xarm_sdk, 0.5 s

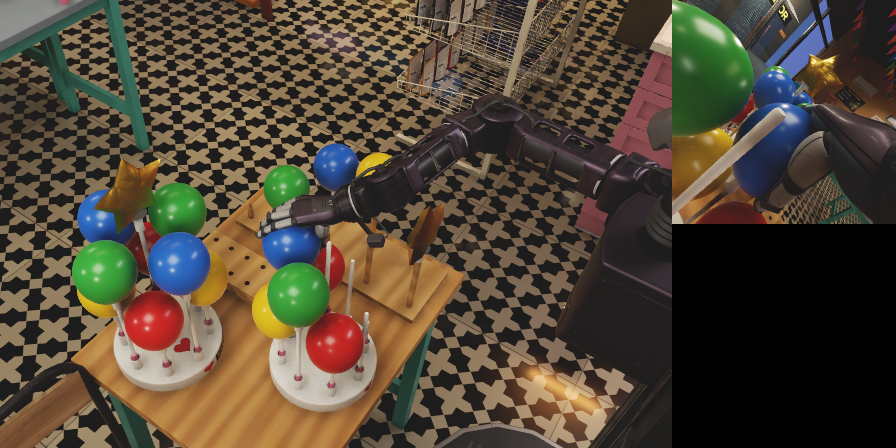R 567 154 324, 35 21 -91, 71 57 40, 81, tips 11 -10 102, 19 103 97, 2 94 103, -11 89 102, -24 88 86. Base. Camera 110 759 1204, 35 -58 -74, -83 -56 4
arm.set_servo_cartesian([566.9, 154.2, 324.1, 156.2, 2.9, 127.5])
arm.set_gripper_position(850)
arm.move_thumb(10.7, -10.5, 102.1)
arm.move_index(18.6, 102.7, 96.5)
arm.move_middle(2.3, 94.4, 102.5)
arm.move_ring(-10.7, 89.3, 102.1)
arm.move_little(-24.1, 87.8, 85.8)
base.move(0.0, 0.0, 0.0)

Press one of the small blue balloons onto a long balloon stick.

arm.set_servo_cartesian([572.5, 149.8, 314.5, 156.4, 1.3, 127.5])
arm.move_thumb(12.2, 1.1, 105.0)
arm.move_index(17.3, 88.4, 103.1)
arm.move_middle(3.6, 89.5, 103.6)
arm.move_ring(-10.4, 88.1, 102.5)
arm.move_little(-24.1, 88.6, 85.8)
base.move(0.1, -0.1, 0.0)
